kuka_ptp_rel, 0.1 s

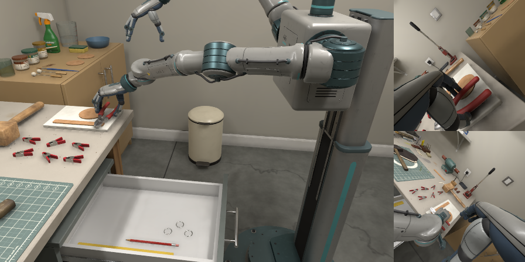R joints 152 42 41 103 -57 -62 60, 576 -166 564, 0 0 -100, 100 10 0, 93, tips 15 -10 122, 21 103 119, 4 105 123, -13 105 119, -28 101 98. L joints 88 -16 56 36 48 48 -120, 730 -131 306, 28 4 -96, -95 13 -27, 46, tips 15 -16 122, 21 -78 123, 4 -76 123, -13 -74 119, -27 -72 107. Torso joints 726. Camera 420 909 798, -2 -87 -49, -100 2 1

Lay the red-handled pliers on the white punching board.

R: PTP_REL {A1 -0.05, A2 -0.02, A3 0.01, A4 -0.05, A5 0.01, A6 0.01, A7 -0.03}
L: PTP_REL {A1 -0.07, A2 -0.06, A3 0.03, A4 -0.16, A5 0.06, A6 -0.04, A7 -0.11}
L: SET_thumb({thumb_x 0.0, thumb_y 6.1, thumb_z 0.0})
L: SET_index({index_x 0.0, index_y -3.2, index_z 0.1})
L: SET_middle({middle_x -0.1, middle_y -4.1, middle_z 0.0})
L: SET_ring({ring_x -0.1, ring_y -3.2, ring_z 0.2})
L: SET_little({little_x 0.1, little_y -1.1, little_z 0.0})
